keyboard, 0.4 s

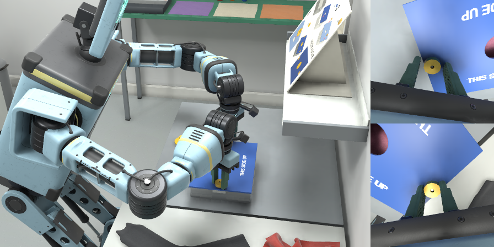R 81 951 1167, 0 100 0, 70 0 -72, 27. L 126 950 1395, -1 100 0, -64 0 -77, 43. Base. Camera 1041, -1 53 85, 100 2 0

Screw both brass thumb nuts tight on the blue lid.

R> x6 L> x3
